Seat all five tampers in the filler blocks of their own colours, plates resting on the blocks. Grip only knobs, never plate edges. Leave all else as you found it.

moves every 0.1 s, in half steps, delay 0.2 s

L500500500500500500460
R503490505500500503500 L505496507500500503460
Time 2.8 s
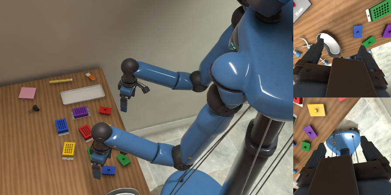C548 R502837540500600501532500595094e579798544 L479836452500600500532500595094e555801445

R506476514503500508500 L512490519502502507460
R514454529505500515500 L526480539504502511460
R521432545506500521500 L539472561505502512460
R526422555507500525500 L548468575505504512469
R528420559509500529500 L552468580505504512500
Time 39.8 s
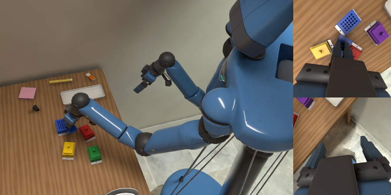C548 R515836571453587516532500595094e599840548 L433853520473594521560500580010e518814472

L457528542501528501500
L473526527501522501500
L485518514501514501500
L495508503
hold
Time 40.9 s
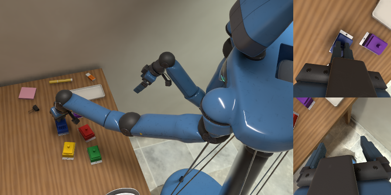C548 R515836571453587516532500595094e599840548 L423860530479594527577500563010e507798478

L503508497
L501508499
L500510500
L500510500
L500510500
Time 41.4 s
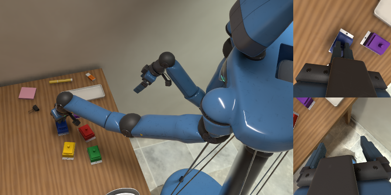C548 R515836571453587516532500595094e599840548 L423862530479594527577500563010e507798478

L500510500
L500508500
L501510499
hold
hold
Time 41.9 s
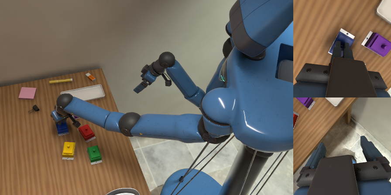C548 R515836571453587516532500595094e599840548 L423865530479594527577500563010e506797478

hold
L500504500499500499516
L500502500
hold
hold
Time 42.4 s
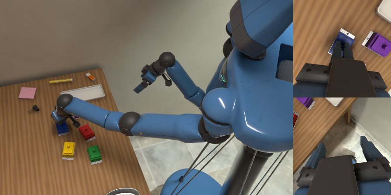C548 R515836571453587516532500595094e599840548 L423865530478594526577500563010e506797478

hold
hold
L503494500
L504482496
L509464490
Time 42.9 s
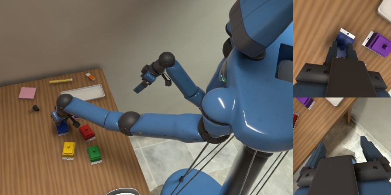C548 R515836571453587516532500595094e599840548 L423866530479594526577500563026e506796479

L513444482
L516430479
L519424479
L517432481500500500500
L512450487
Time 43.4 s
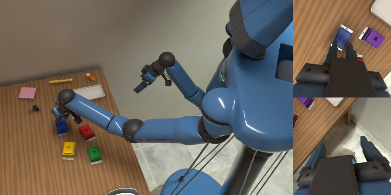C548 R515836571453587516532500595094e599840548 L426852526478594526577500563026e510804476

L507470493
L504486496
hold
hold
hold
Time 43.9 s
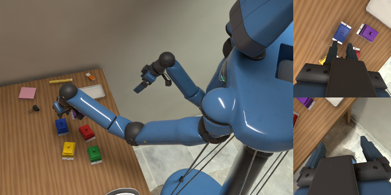C548 R515836571453587516532500595094e599840548 L429842523478594526577500563026e511807474

hold
hold
hold
hold
hold
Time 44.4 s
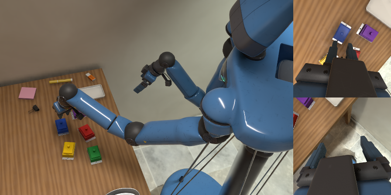C548 R515836571453587516532500595094e599840548 L429842523478594526577500563026e511806474

hold
hold
hold
hold
hold
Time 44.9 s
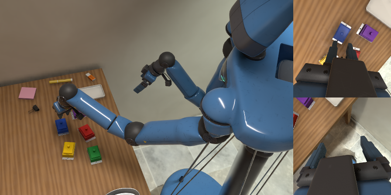C548 R515836571453587516532500595094e599840548 L429842523478594526577500563026e511806474

done
